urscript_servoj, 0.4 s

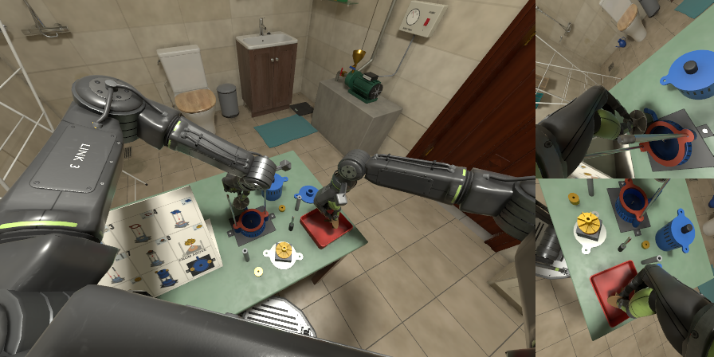R joints 83 33 -105 93 88 -67 -13, 433 -139 100, -20 -47 -86, 21 83 -51, 0, tips 16 39 124, 17 52 126, 6 45 63, -10 43 56, -22 42 51. L joints 99 25 -124 112 66 -92 134, 430 175 143, -14 12 -98, -70 -72 1, 0, tips 15 -36 124, 16 -54 126, 7 -45 63, -10 -43 56, -22 -42 51. Torso joints 454. Base. Head 11 50. Camera 100 15 659, 63 13 -77, 19 -98 0
servoj([1.4484, 0.5744, -1.8254, 1.6282, 1.5353, -1.1626, -0.2228]) # right
rq_move(255) # right
set_thumb([0.016, 0.039, 0.124]) # right
set_index([0.017, 0.052, 0.126]) # right
set_middle([0.006, 0.045, 0.063]) # right
set_ring([-0.010, 0.043, 0.056]) # right
set_little([-0.022, 0.042, 0.051]) # right
servoj([1.7340, 0.4317, -2.1576, 1.9619, 1.1582, -1.6030, 2.3328]) # left
rq_move(255) # left
set_thumb([0.015, -0.036, 0.124]) # left
set_index([0.016, -0.054, 0.126]) # left
set_middle([0.007, -0.045, 0.063]) # left
set_ring([-0.010, -0.043, 0.056]) # left
set_little([-0.022, -0.042, 0.051]) # left
set_torso([0.454])
set_base([0.000, 0.000, 0.0000])
set_head([0.1956, 0.8731])

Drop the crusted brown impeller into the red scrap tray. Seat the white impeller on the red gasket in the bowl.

servoj([1.4466, 0.5720, -1.8262, 1.6264, 1.5315, -1.1592, -0.2212]) # right
set_thumb([0.017, 0.047, 0.121]) # right
set_index([0.019, 0.043, 0.122]) # right
set_little([-0.021, 0.041, 0.051]) # right
servoj([1.6398, 0.3378, -2.1985, 2.0136, 1.0206, -1.5755, 2.3828]) # left
set_thumb([0.016, -0.045, 0.122]) # left
set_index([0.017, -0.045, 0.122]) # left
set_middle([0.007, -0.044, 0.064]) # left
set_little([-0.021, -0.041, 0.052]) # left
set_base([0.000, 0.000, -0.0001])
set_head([0.1938, 0.8727])
